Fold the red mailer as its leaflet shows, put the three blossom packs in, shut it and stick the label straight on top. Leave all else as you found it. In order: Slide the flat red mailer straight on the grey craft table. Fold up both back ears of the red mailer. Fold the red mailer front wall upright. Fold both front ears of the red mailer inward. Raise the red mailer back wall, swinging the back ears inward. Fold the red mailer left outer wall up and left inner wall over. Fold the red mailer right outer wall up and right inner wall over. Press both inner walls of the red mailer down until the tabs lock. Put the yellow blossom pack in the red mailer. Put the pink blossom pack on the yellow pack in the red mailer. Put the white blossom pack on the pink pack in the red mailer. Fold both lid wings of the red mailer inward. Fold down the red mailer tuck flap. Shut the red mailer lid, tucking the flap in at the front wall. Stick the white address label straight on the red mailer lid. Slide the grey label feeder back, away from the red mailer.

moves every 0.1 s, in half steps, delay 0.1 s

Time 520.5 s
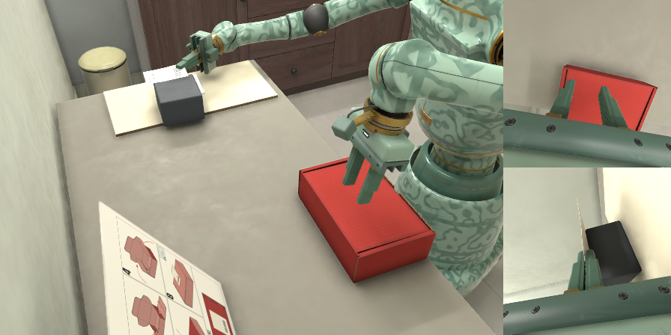C541 R446657531442505418505600502000e548647591 L540633382480598493466500594037e621589374

hold
hold
R502494500
R502490498500500498500
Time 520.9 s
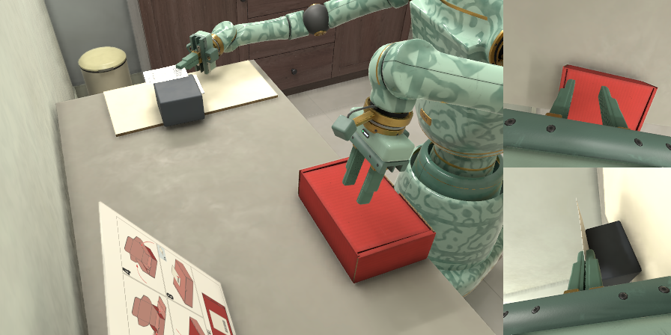C541 R446657531442505418505600502000e548647591 L540633382480598493466500594037e621589374

R503480496503500494500
R501472494503500490500
R501462492506500489500
R501456490506500487500
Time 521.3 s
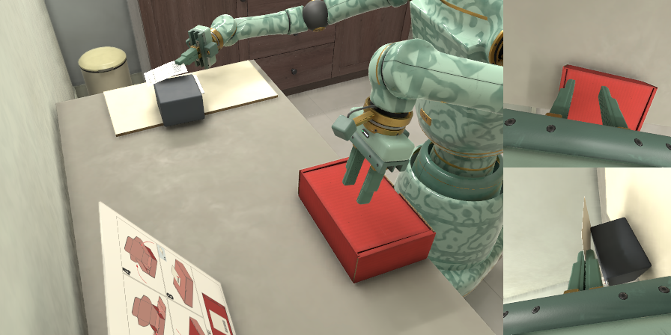C541 R446653530443509419510599504000e547645593 L540633382480598493466500594037e621589374

R504448488503500490500
R507444491
R509444495502500498500
R508450499
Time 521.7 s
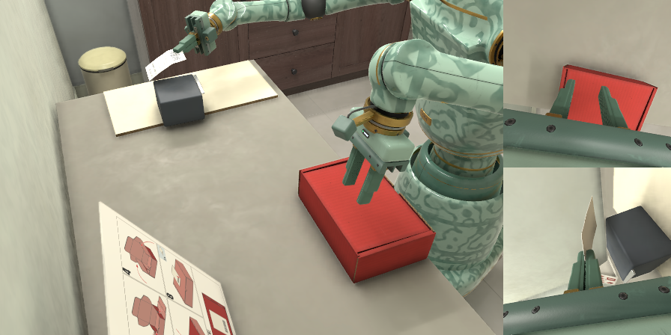C541 R446642528443515419516599507000e546638597 L540633382480598493466500594037e621589374

R506470499
R504488499
hold
hold
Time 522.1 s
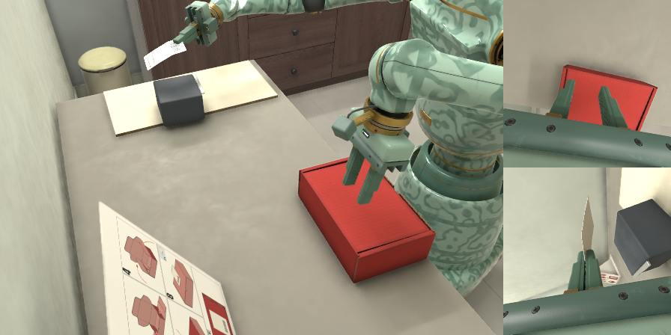C541 R447637528443515419516598507000e545634600 L540633382480598493466500594037e621589374

hold
Re497484508
Re496468514
R502498500498500500500e496462514
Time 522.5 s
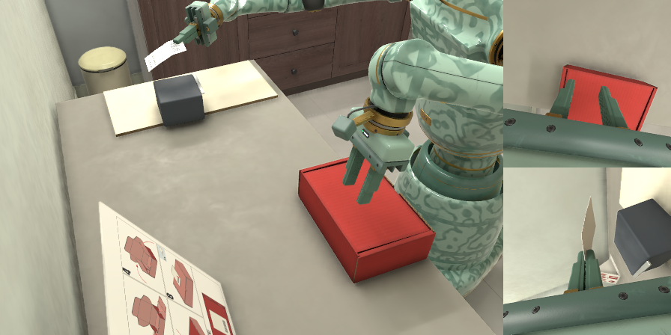C541 R447637528443515419516598507000e545631601 L540633382480598493466500594037e621589374

Re494462511
Re495464509
R500500500e495466505
Re495466503
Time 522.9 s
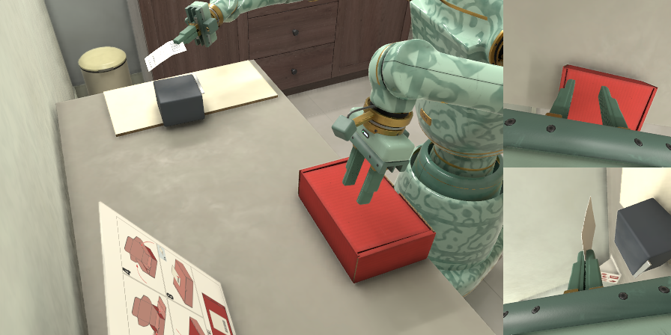C541 R447637528443515419516598506000e544625603 L540633382480598493466500594037e621589374

Re495466503
Re496466501
Re496468499
R504498499e496472499
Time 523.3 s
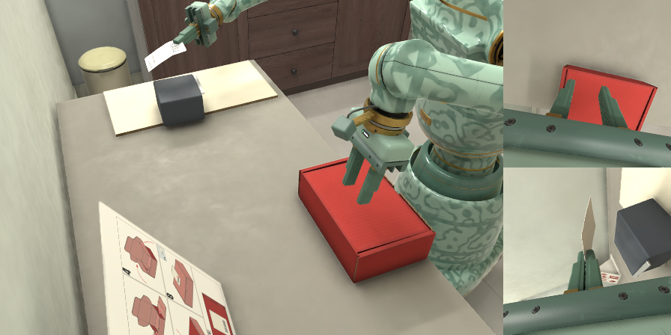C541 R447637528443515419516598507000e543618604 L540633382480598493466500594037e621589374

R511500492
R521498479
R536498463
R550500449
